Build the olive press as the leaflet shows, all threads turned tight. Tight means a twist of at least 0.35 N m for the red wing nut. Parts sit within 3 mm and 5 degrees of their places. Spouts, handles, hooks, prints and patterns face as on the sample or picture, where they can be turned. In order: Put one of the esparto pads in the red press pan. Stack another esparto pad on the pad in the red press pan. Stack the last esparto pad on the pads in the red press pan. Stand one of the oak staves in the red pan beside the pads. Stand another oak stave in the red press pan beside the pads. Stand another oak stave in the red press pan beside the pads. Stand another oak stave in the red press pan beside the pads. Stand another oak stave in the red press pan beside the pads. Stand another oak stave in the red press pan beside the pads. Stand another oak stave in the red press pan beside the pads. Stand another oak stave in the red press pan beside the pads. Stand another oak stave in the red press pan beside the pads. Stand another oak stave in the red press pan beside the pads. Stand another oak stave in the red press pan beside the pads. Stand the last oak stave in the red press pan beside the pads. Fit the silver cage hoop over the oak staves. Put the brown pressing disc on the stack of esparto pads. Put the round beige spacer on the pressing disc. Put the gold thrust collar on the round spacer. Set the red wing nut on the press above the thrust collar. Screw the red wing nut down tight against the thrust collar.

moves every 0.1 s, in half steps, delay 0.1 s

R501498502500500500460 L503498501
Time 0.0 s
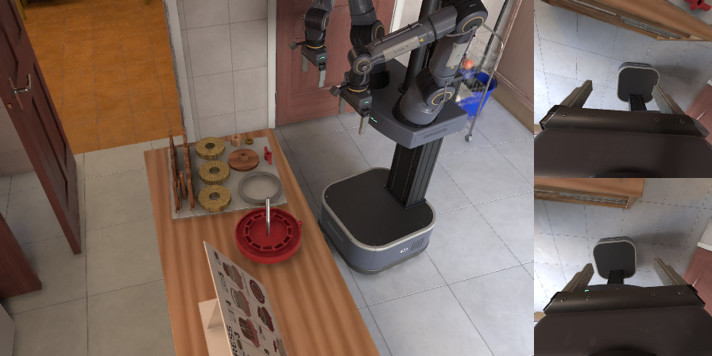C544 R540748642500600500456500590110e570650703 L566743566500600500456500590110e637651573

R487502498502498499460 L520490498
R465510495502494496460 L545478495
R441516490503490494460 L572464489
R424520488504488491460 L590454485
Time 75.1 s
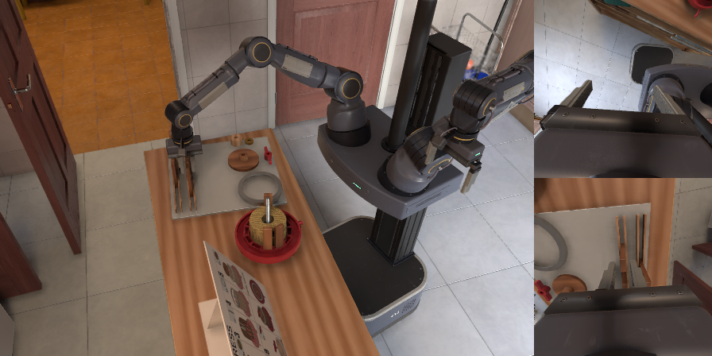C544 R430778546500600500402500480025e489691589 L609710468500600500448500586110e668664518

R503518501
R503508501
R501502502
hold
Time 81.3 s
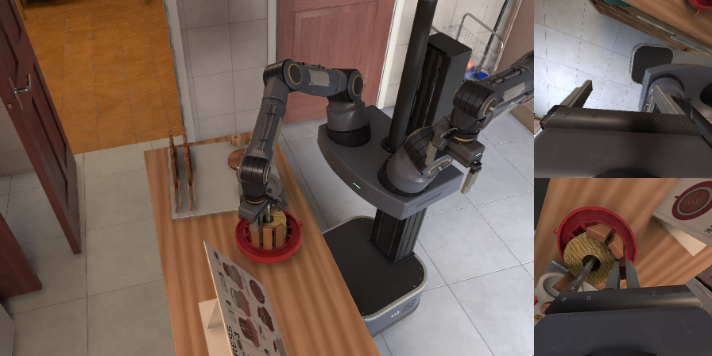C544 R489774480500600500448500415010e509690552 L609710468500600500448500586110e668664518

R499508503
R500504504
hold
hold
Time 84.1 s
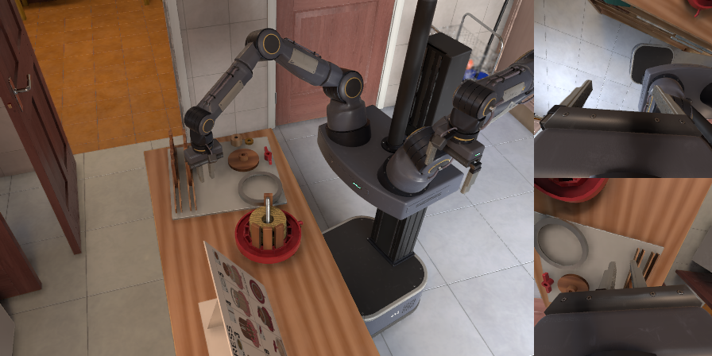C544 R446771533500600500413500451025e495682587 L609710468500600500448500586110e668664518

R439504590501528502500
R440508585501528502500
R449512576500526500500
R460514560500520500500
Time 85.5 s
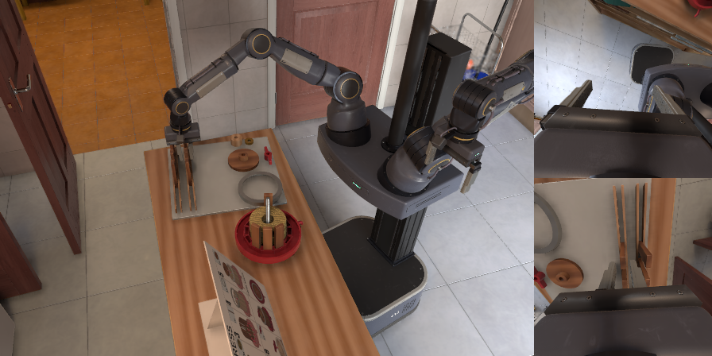C544 R428775560500600500402500480025e490687597 L609710468500600500448500586110e668664518

hold
R503514501500502500500
R501530502
R501536502500502500500
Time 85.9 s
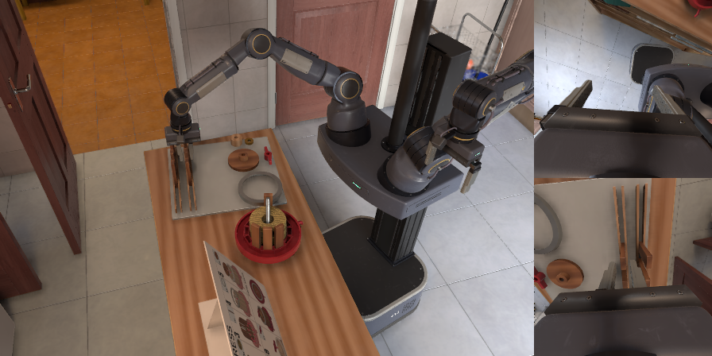C544 R428776560500600500402500480025e490687597 L609710468500600500448500586110e668664518

R501530502
R501518502
R501508502
hold
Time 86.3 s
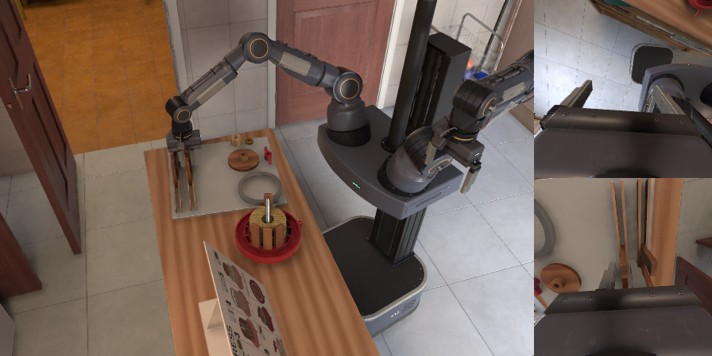C544 R428783560500600500402500481025e488690597 L609710468500600500448500586110e668664518

hold
R502498499500500500475
hold
hold
hold
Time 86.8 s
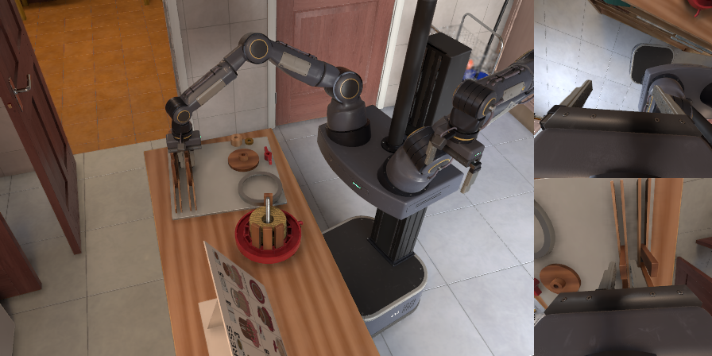C544 R428783560500600500402500481025e488690597 L609710468500600500448500586110e668664518

hold
hold
hold
hold
R503472501
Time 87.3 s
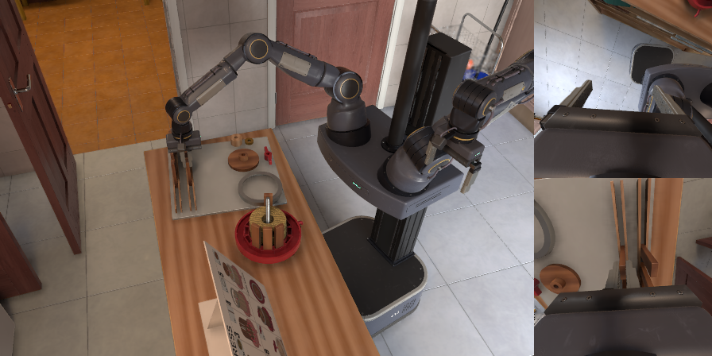C544 R428783560500600500402500481010e488690597 L609710468500600500448500586110e668664518

R503446501
R505430501501502502500
R516434504
R551456501500508500500
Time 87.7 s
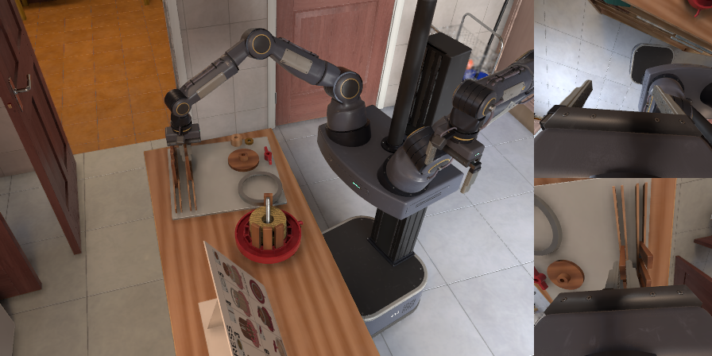C544 R428774560500600500402500482010e491686597 L609710468500600500448500586110e668664518

R585482495499514498500
R600494477500518500500
R598498458500518500500
R597498444500516500500
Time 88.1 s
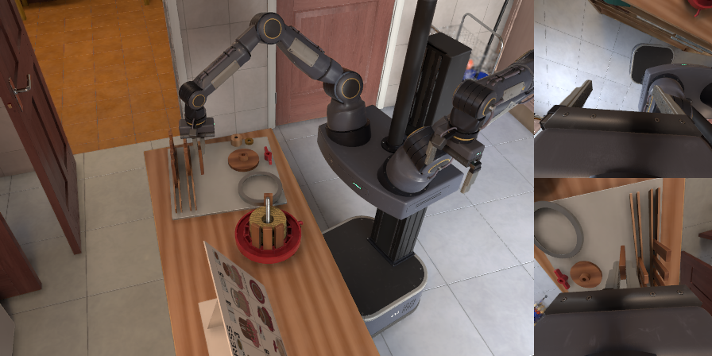C544 R443768558499600500400499490010e499674600 L609710468500600500448500586110e668664518

R596496442499516498500
R593494444499516498500
R591496445500518500500
R593498444500518500500
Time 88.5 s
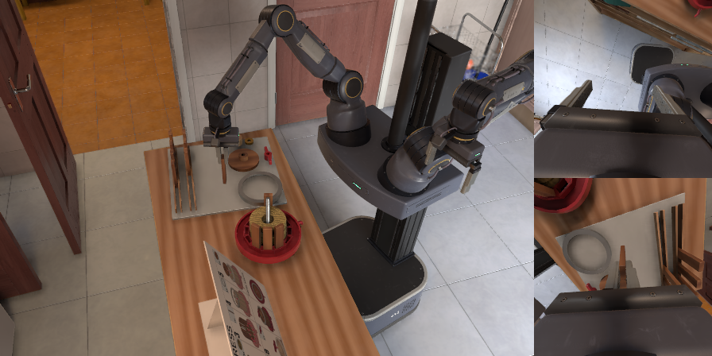C544 R463768545500600500400500503010e506667595 L609710468500600500448500586110e668664518

R592496443499516498500
R592496443499516498500
R593498442500516500500
R594500443500516500500
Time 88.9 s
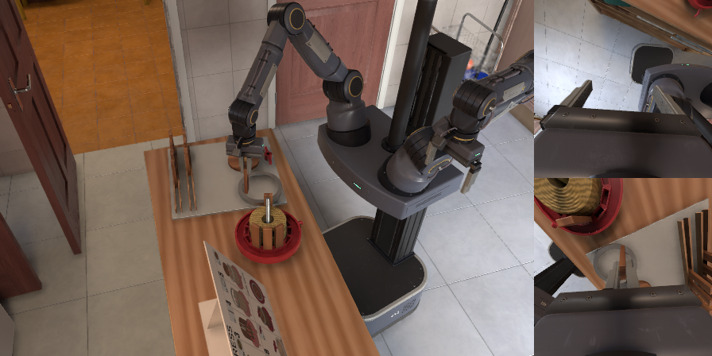C544 R482767533500600500401500516010e513663589 L609710468500600500448500586110e668664518

R593498444499516498500
R591498441499518498500
R590498439500518500500
R586498432500518500500
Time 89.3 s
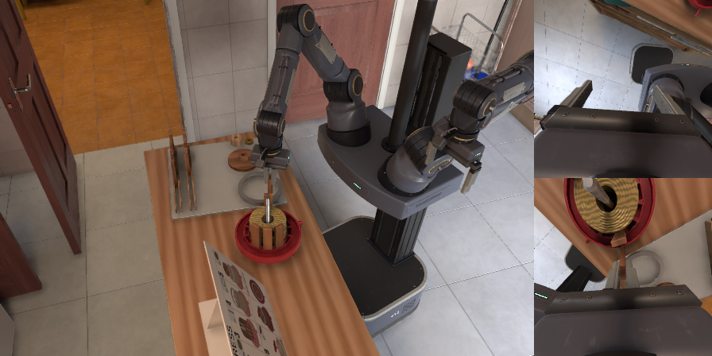C544 R502767520500600500404500528010e520661580 L609710468500600500448500586110e668664518

R575500427500516500500
R557500414499516498500
R535500408499518498500
R508502410497518499500
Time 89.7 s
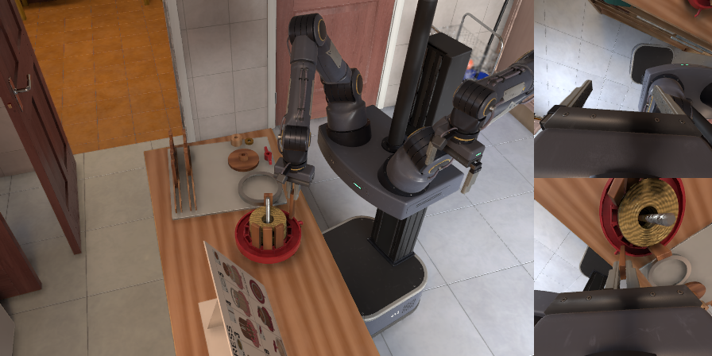C544 R518768504500600501408499540010e526663566 L610710468500600500448500586110e668664518

R484506424498514501500
R467510450500512500500
R461510476500508500500
R473506493498504501500
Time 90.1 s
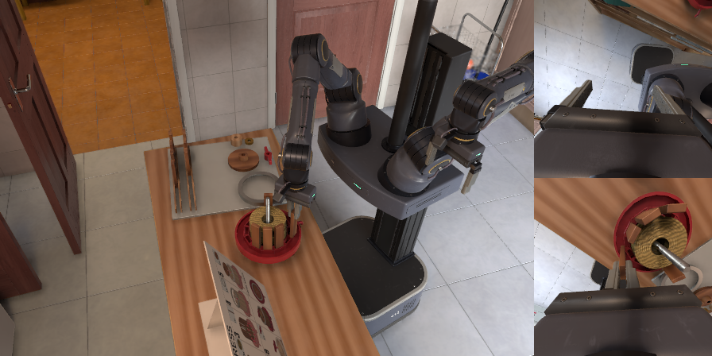C544 R516769487500600501413500550010e527671554 L610710467500600500448500586110e668664518

hold
hold
hold
hold
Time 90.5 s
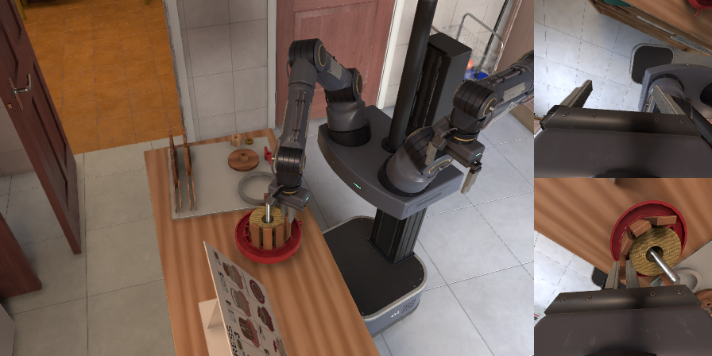C544 R512770486500600500414500552010e526673553 L610710468500600500448500586110e668664518

hold
R500498504
hold
hold
R499498503
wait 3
R501502502
R503506501
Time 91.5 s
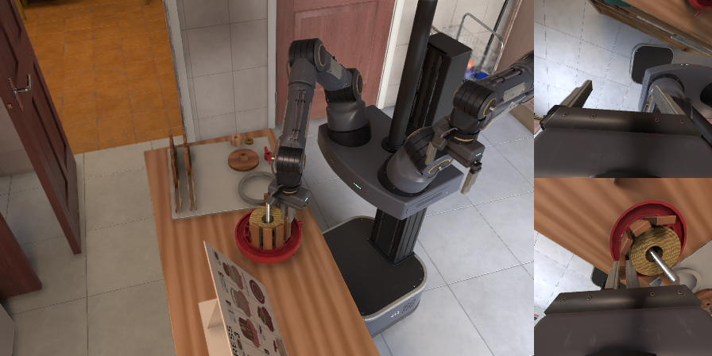C544 R512770486500600500414500551010e526673553 L609710468500600500448500586110e668664518

R501508502
R501508502
R501508502
R501508502
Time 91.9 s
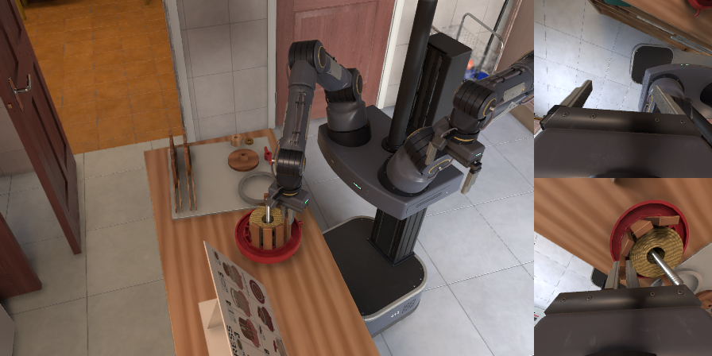C544 R512772486500600500414500552010e525674552 L609710468500600500448500586110e668664518

R501508502
R502508503
R502508503
R501508502
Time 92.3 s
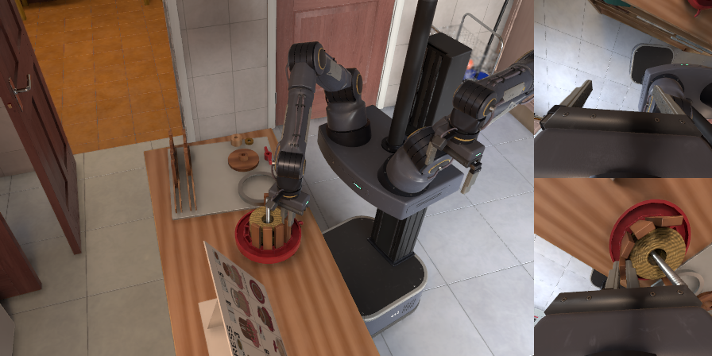C544 R512774486500600500414499552010e525674551 L609710468500600500448500586110e668664518

R501508502
R501506502
hold
hold
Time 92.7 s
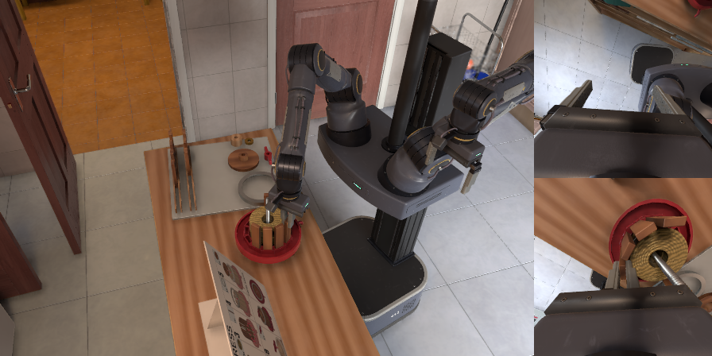C544 R512776485500600500414499552010e525675550 L609710468500600500448500586110e668664518

hold
R502498503499500498511
hold
hold
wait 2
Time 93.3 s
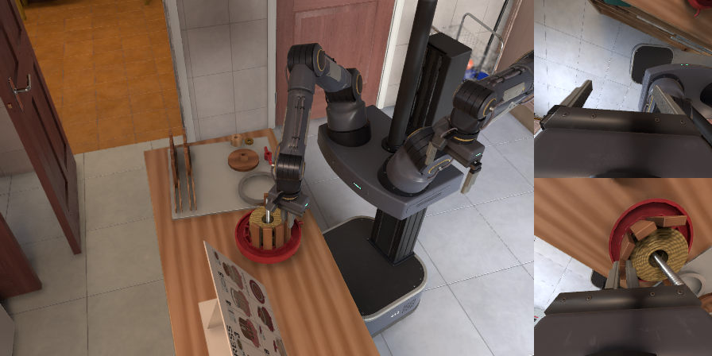C544 R512776486500600500414500552015e525675551 L609710468500600500448500586110e668664518

R499500503
R504488511
R514468529
R518448547
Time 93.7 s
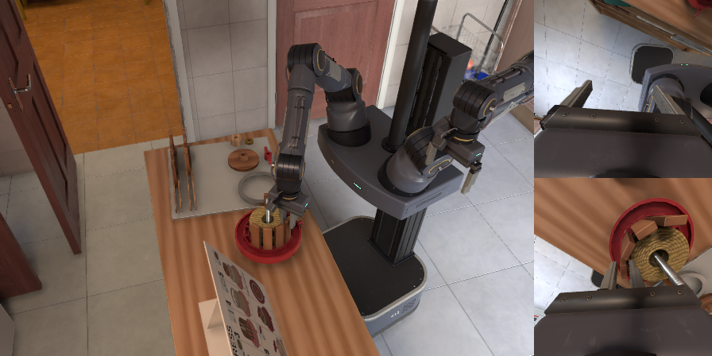C544 R513775486500600500414500552021e525675551 L609710467500600500448500586110e668664518

R510438561500496500500
R481442564500492500500
R444458560500486500500
R421470555500484500500
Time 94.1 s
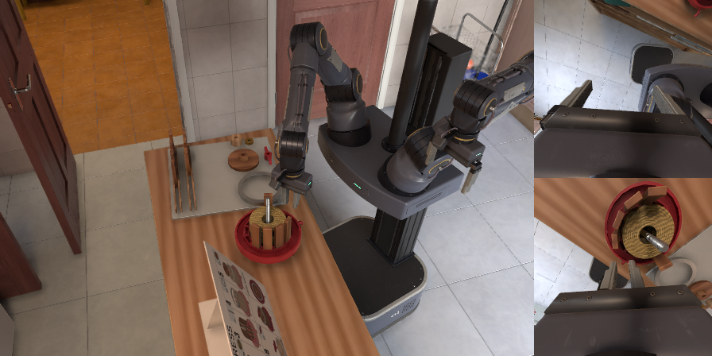C544 R513764497500600500413500549021e526665563 L610710468500600500448500586110e668664518

R412474555500482500500
R412480555500482500500
R410488556501482502500
R408496557501482502504
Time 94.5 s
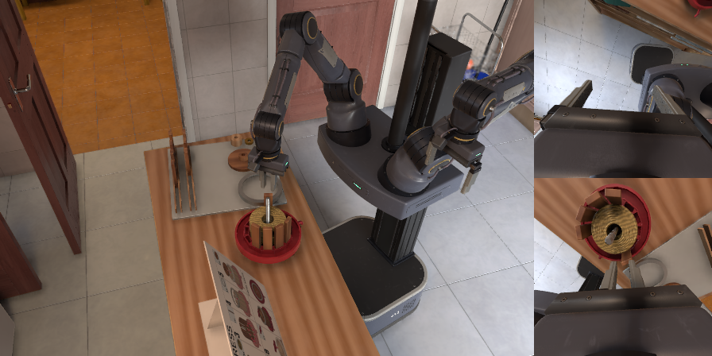C544 R496758509500600499407501537021e519663574 L609710468500600500448500586110e668664518

R410504556500482500500
R410510556500482500500
R414512554501482502500
R412516555501480502500
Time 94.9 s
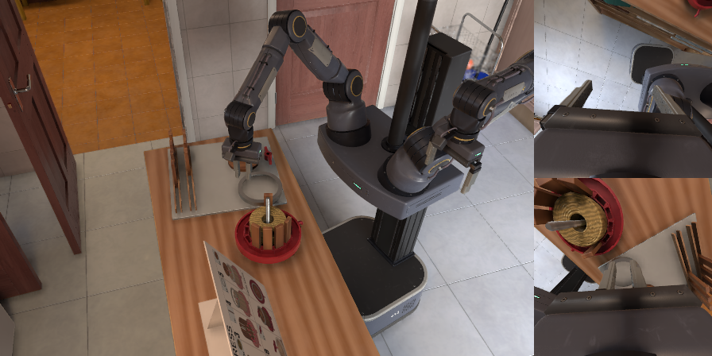C544 R476759521500600500403500525025e512666582 L609710468500600500448500586110e668664518

R414520554500482500500
R414522554500482500500
R412522555500482500500
R414520554500482500500
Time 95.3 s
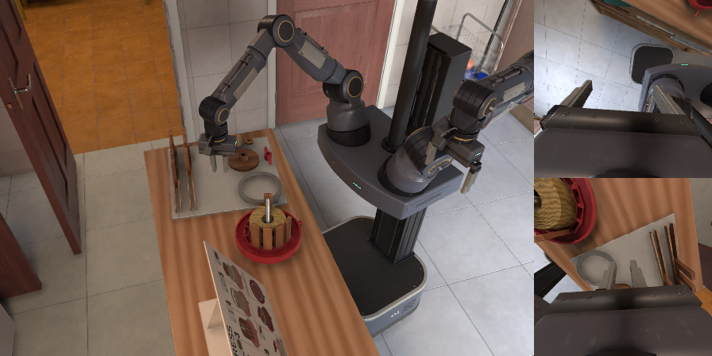C544 R457763532500600500401500511025e504672586 L609710468500600500448500586110e668664518

R415520553501482502500
R414520554499482503500
R412522555498482501500
R414522554500482500500
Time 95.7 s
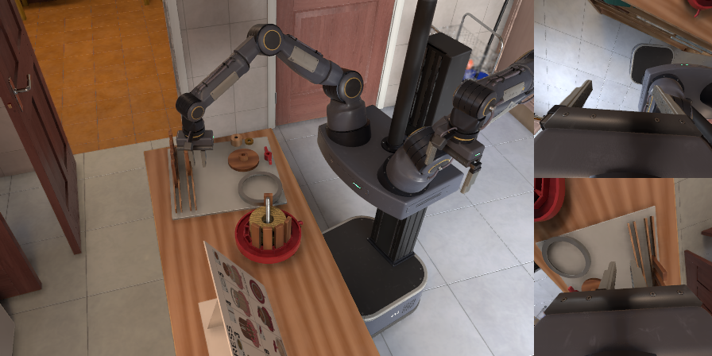C544 R438768544500600500400500497025e495681590 L609710468500600500448500586110e668664518

R413524553501482502500
R423524547501484502500
R443520537500488500500
R465514523498492501500
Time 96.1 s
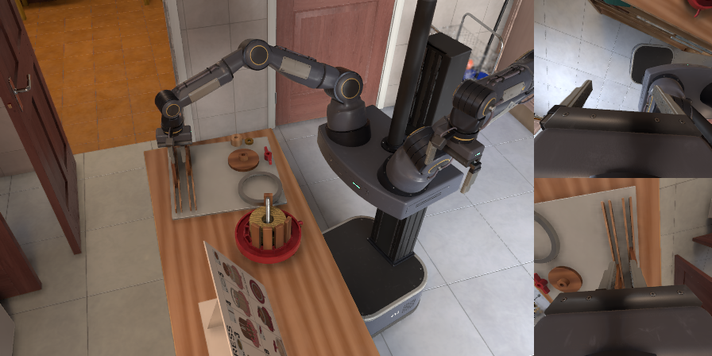C544 R420773555500600500401500484025e487694591 L609710468500600500448500586110e668664518

R485504511
hold
hold
hold
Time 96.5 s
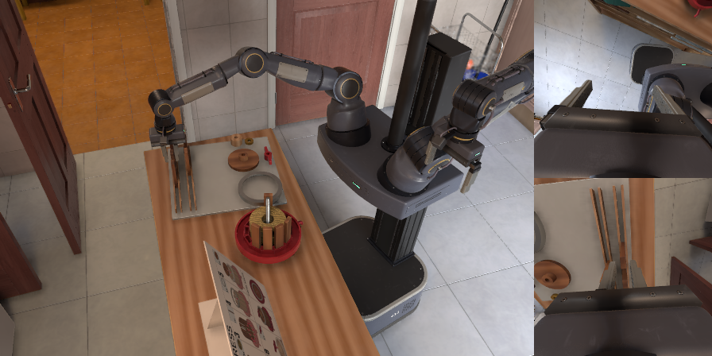C544 R415775558500600499402500481025e485699591 L609710468500600500448500586110e668664518

R500500500
R500502500
R503514501
R503528501
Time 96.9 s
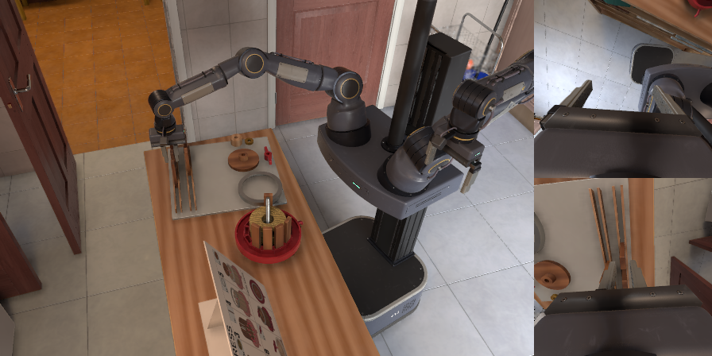C544 R415776558500600500402500481025e485700591 L609710468500600500448500586110e668664518

R501534502503502501500
R501530502
R502518499
R501508502
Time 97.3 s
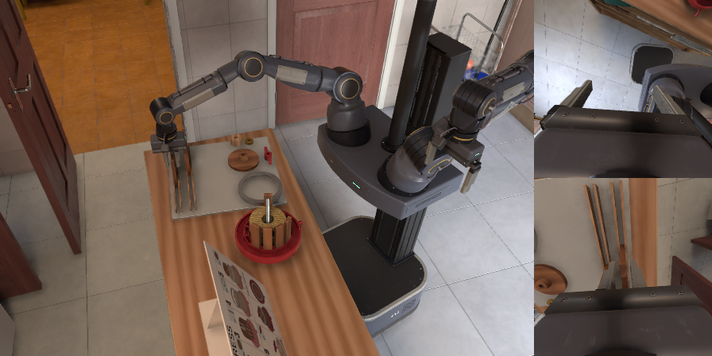C544 R415782558500600501402500482025e484702590 L609710468500600500448500586110e668664518

hold
R501500502
R503500501500500500475
R503498501
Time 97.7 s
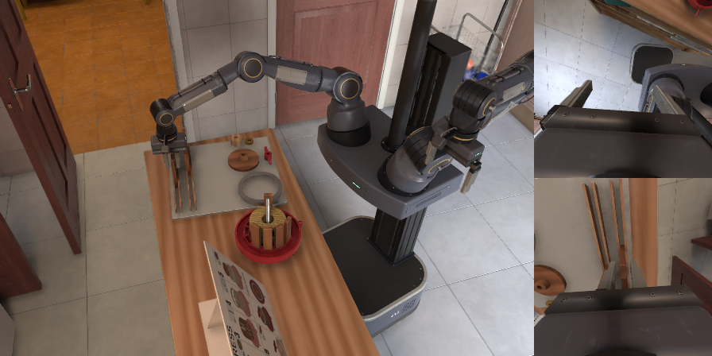C544 R415783558500600501402500482025e484703590 L609710468500600500448500586110e668664518

hold
hold
hold
hold
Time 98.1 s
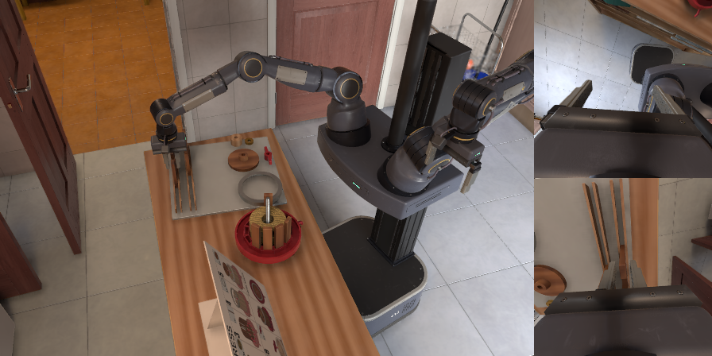C544 R415783558500600501402500482025e484703590 L609710468500600500448500586110e668664518

hold
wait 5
R502500499
hold
hold
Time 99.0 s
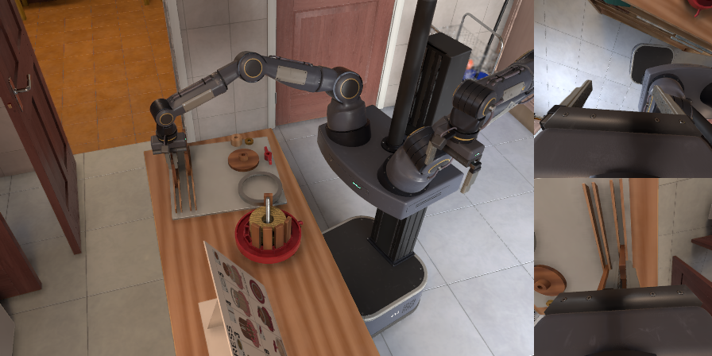C544 R415783558500600501402500482010e484703590 L609710468500600500448500586110e668664518

hold
R503474501
R503446501
R505428501
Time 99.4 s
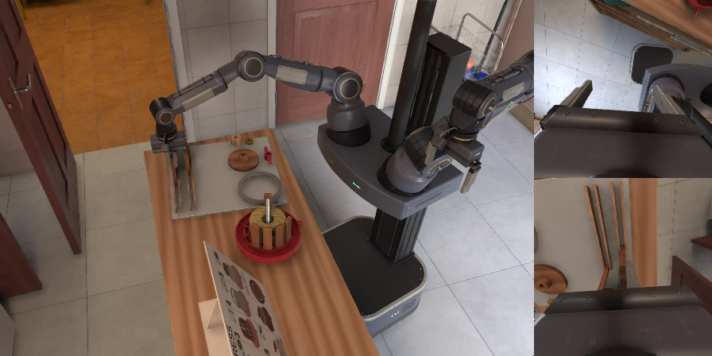C544 R415780557500600501402500482010e484702590 L609710468500600500448500586110e668664518

R515430503
R546448508500502500500
R578468515500504500500e540412549
R600480509500504500500
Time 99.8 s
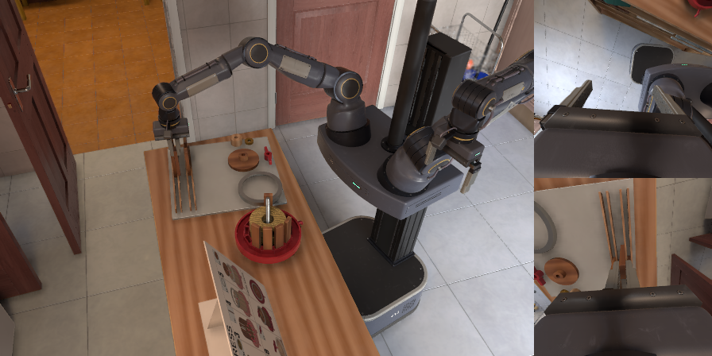C544 R422768558499600501401500483010e488692592 L609710468500600500448500586110e668664518

R607486494499504498500
R606492471499506498500
R600496457
R598498446502504499500
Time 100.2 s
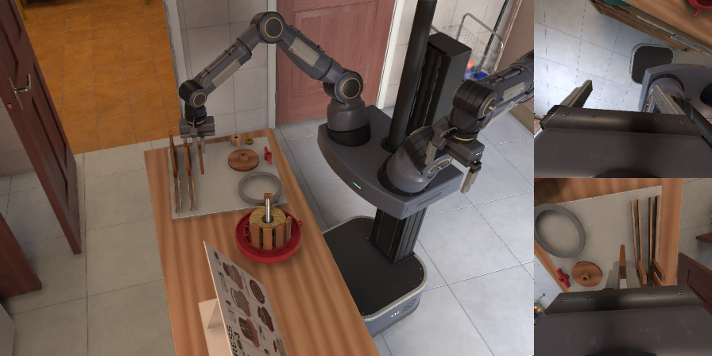C544 R443765555499600500401499487010e498675600 L609710468500600500448500586110e668664518

R595498445502504499500
R597500444499506498500
R594500446
R594500446500504500500
